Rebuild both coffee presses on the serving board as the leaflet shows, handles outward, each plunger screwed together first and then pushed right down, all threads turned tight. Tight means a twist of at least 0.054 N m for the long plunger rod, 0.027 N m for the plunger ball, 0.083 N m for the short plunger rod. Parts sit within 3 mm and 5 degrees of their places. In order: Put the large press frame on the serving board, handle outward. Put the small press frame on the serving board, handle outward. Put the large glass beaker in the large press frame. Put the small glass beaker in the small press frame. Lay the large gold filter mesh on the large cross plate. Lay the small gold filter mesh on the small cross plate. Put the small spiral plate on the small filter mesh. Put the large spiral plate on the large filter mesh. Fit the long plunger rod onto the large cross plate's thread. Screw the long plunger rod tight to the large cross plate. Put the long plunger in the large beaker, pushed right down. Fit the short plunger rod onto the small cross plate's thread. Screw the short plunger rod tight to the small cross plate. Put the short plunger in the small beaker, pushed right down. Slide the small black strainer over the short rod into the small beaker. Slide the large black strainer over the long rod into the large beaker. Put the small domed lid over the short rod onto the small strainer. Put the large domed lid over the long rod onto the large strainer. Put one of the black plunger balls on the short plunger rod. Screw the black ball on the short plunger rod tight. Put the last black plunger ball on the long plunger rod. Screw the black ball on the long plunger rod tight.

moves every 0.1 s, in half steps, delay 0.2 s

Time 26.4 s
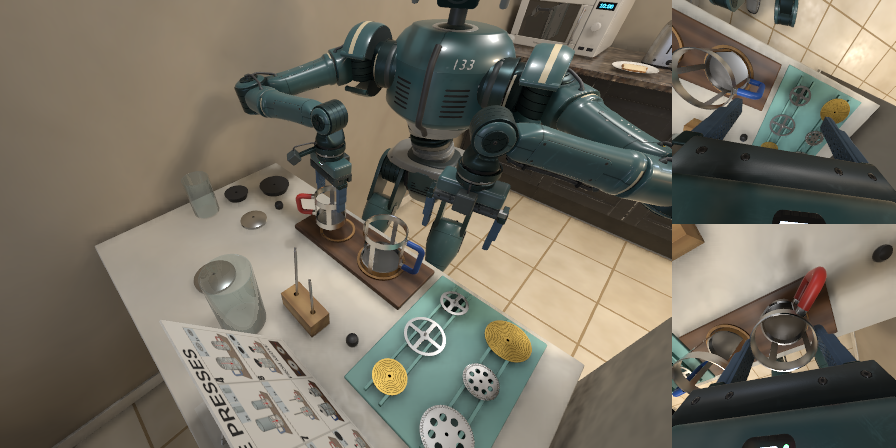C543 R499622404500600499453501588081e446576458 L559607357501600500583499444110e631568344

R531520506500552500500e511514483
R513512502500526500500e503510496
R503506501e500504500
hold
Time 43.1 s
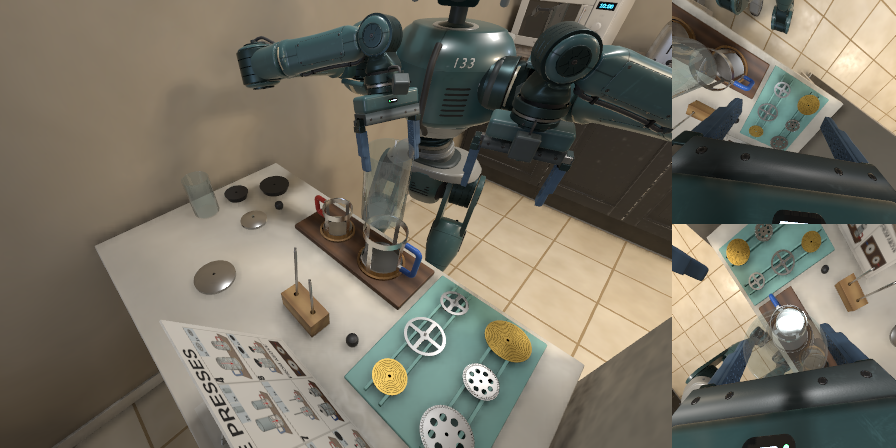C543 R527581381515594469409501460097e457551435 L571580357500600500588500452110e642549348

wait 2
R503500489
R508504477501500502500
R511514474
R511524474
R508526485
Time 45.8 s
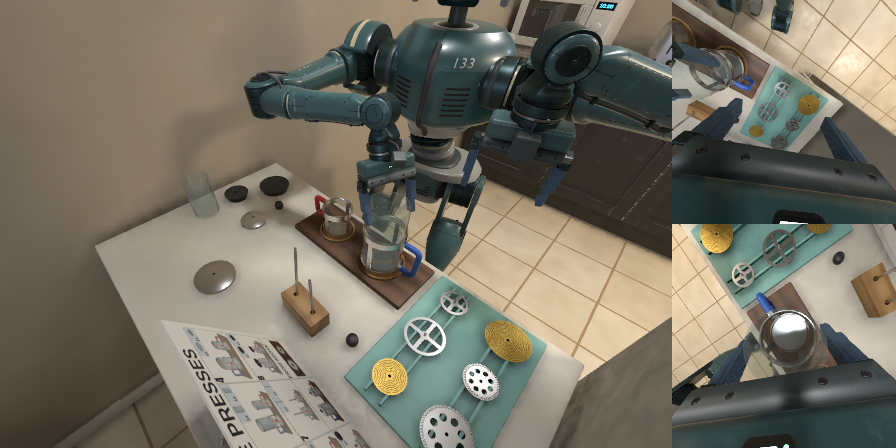C543 R530611376515594469409501459097e459567433 L571580357500600500588500452110e642549348

R498518501
R500514500
R500508500
hold
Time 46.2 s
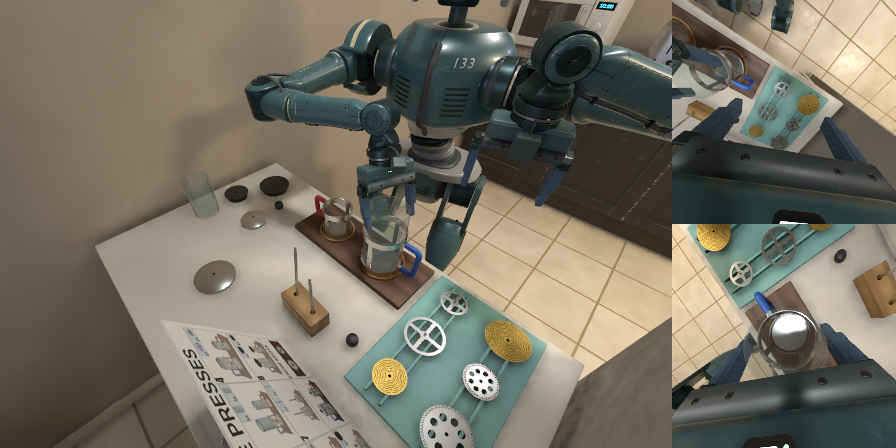C543 R530614375515594469409501459097e459569433 L571580357500600500588500452110e642549348

hold
R500504500500500500514
hold
R500502500
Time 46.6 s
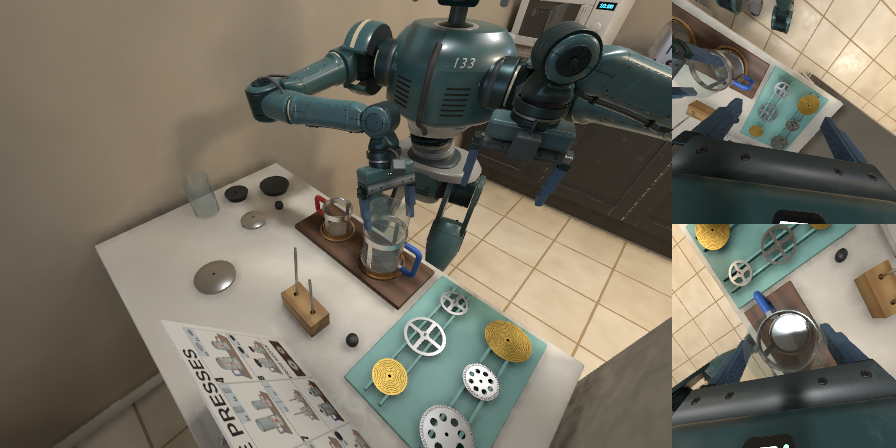C543 R530615375515594469409501459097e459569433 L571580357500600500588500452110e642549348

hold
R500496500
R500482500
R500464500
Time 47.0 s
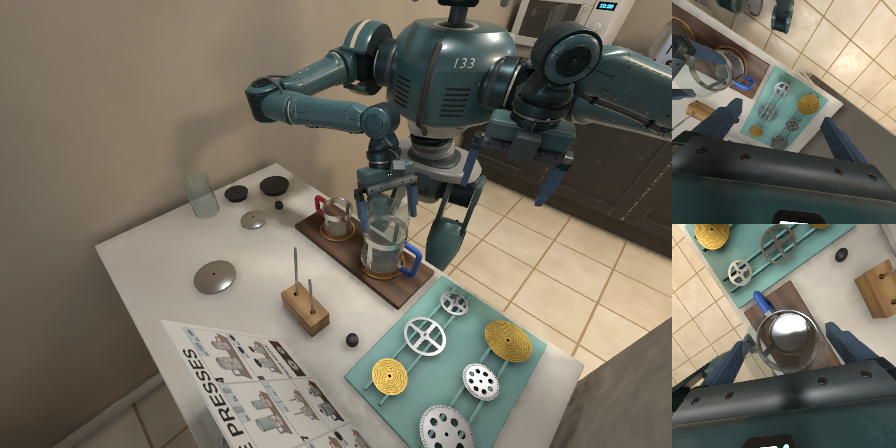C543 R530615375515594469409501459110e459570433 L571580357500600500588500452110e642549348

R500444500
R495432503502502499482
R471442513509516495500
R442464527515536490500
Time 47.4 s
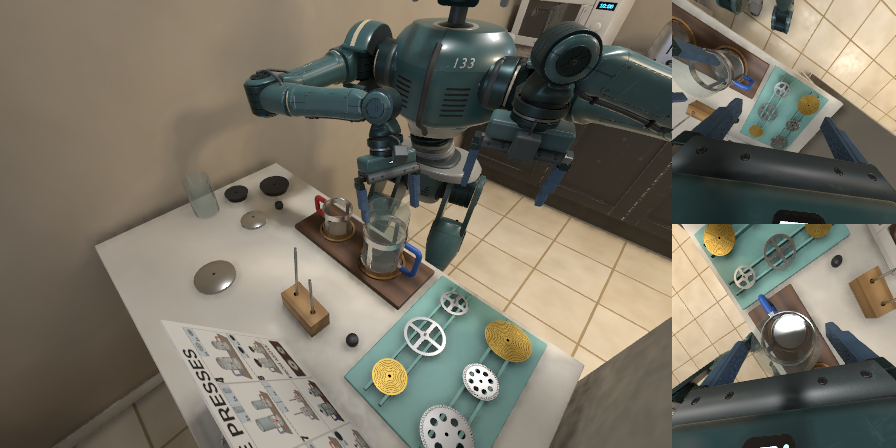C543 R530606375515594469409501460109e459566433 L571580357500600500588500452110e642549348

R409484542524556485500
R389494550530572484500
R383500553533580485500
R385504552535584488500
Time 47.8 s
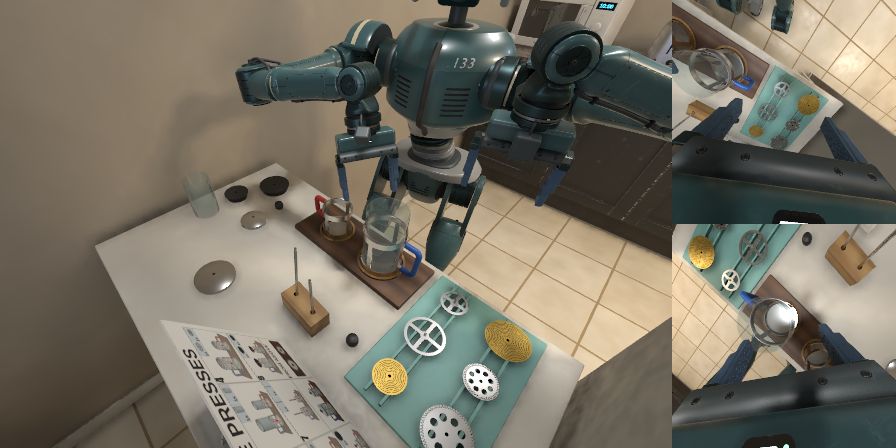C543 R515599382514596477401512490092e453562440 L571580357500600500588500452110e642549348

R389506550534586491500
R395508549534586496500
R398508547534586500500
R402508545535588502500
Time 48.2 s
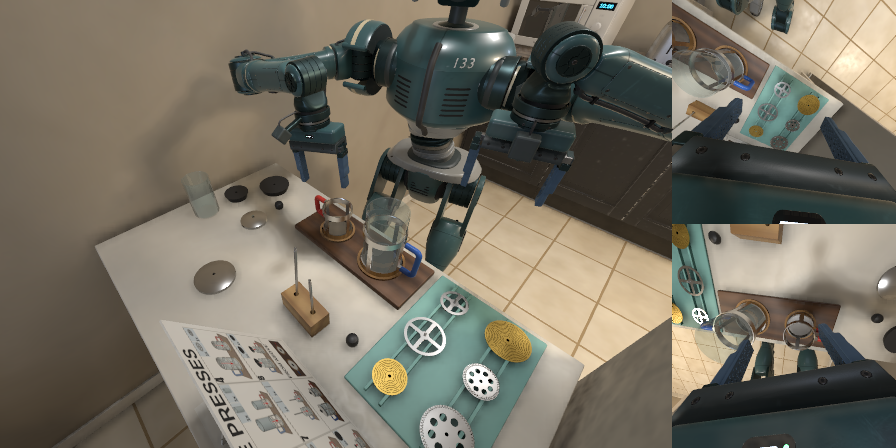C543 R491600393513599493417515553092e445562457 L571580357500600500588500452110e642549348

R404508544532588505500e489488542
R405510546532586510500e491486534
R405510546533586514500e494476531 Le500500500
R405512544532586517500e496472527
